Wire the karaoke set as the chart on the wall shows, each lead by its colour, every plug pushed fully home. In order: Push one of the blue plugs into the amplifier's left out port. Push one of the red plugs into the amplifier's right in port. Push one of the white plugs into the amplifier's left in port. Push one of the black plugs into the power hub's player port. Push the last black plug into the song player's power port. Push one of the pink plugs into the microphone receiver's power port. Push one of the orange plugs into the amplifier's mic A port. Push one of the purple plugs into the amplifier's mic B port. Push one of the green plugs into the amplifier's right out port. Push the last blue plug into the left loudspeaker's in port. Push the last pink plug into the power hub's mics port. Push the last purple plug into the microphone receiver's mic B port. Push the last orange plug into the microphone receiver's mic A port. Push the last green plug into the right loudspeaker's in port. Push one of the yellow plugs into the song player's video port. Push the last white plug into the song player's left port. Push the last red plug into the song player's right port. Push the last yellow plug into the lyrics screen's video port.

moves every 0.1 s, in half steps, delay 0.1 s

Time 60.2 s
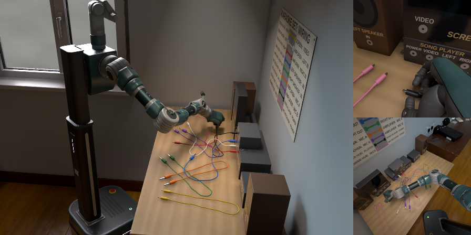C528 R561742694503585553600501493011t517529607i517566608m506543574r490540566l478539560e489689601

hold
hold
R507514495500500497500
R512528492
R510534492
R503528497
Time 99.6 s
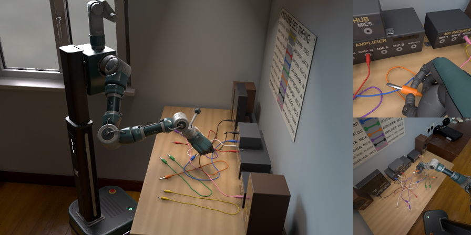C528 R540726594523585548571519432002t519534607i519557608m507545563r490543556l478542551e431701578

R540518528503558503500
R540520528501558501500
R541524523501558501500
R541528523503558503500t501521487e571526556
R545534522504558501500t500516490i503484490r499500499
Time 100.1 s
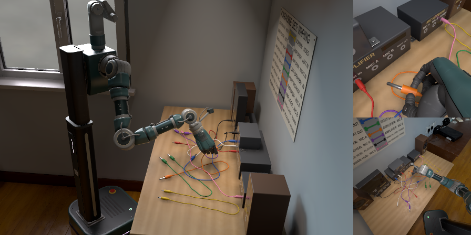C528 R551732600543584532527522406002t519534607i519557608m507545563r490543556l478542551e447711592

R549540520504556501500t500514492i503486492m500500499
R546542515503542500500t500512493i502488493
R540540509500522500500t500510494i502490494
R524528503t500513493i502488493
R508512500t501515491i503486491m500500501
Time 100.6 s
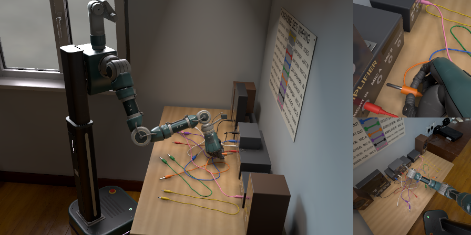C528 R564742604551584517493524403002t519534607i519557608m507545562r489543555l478542551e461714605

Rt501517490i503484490
hold
Rt501514492i503487492
R497498500t500510495i502490495m500500499l501500499
Rl501500500
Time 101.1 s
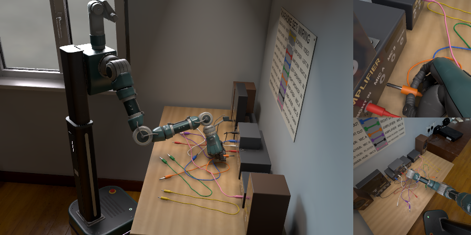C528 R564743604551584517493524403002t519534607i518557608m507545563r489543555l478542551e461714605

R497498497
hold
R499498499
hold
hold
